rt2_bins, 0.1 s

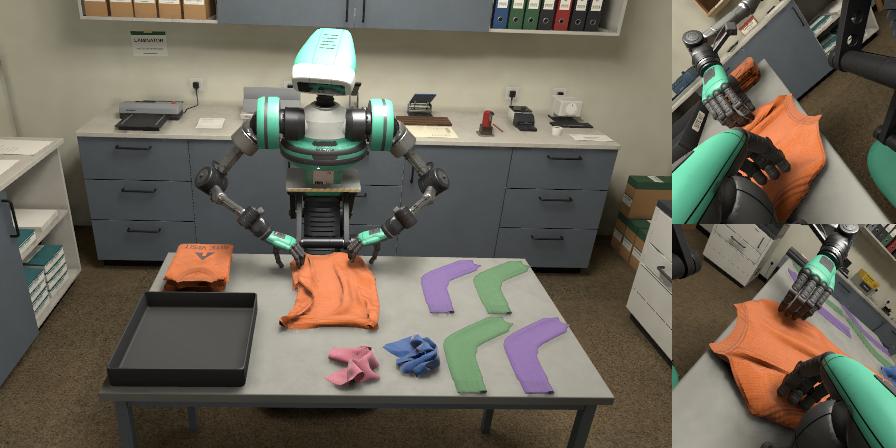R 352 -120 23, 2 17 -98, 9 98 17, 47, tips 15 16 124, 21 78 125, 4 78 125, -12 79 122, -28 80 109. L 322 131 26, -1 -18 -98, 9 98 -18, 50, tips 15 -14 124, 21 -79 126, 4 -80 125, -13 -80 122, -27 -82 110. Base. Camera 2068 -86 1012, -90 6 -44, 5 100 3

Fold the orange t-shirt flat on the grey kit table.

0 128 128 126 128 128 128 130 128 128 128 128 128 128 128 128 128 128 128 128 128 128 128 128 128 126 128 128 128 122 128 128 128 128 128 128 128 128 128 128 128 128 128 128 128 128 128 128
